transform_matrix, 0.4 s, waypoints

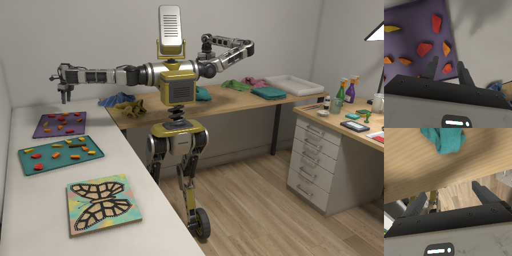R 320 -338 257, 0 0 -100, 0 -100 0, 110. L 442 563 104, 8 11 -99, 84 -54 1, 45. Base. Camera -1632 554 750, 85 -35 -39, -37 -93 1
right matrix: 1.000 -0.002 0.001 0.320 -0.002 -1.000 0.000 -0.338 0.001 0.000 -1.000 0.257; gripper: 0.110
left matrix: 0.535 0.841 0.078 0.442 0.834 -0.541 0.109 0.563 0.134 0.006 -0.991 0.104; gripper: 0.045
base: 0.000 0.000 0.000

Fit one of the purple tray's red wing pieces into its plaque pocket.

right matrix: 1.000 -0.002 0.000 0.320 -0.002 -1.000 0.000 -0.338 0.000 0.000 -1.000 0.257
left matrix: 0.371 0.926 0.066 0.450 0.913 -0.377 0.154 0.663 0.168 0.003 -0.986 0.051
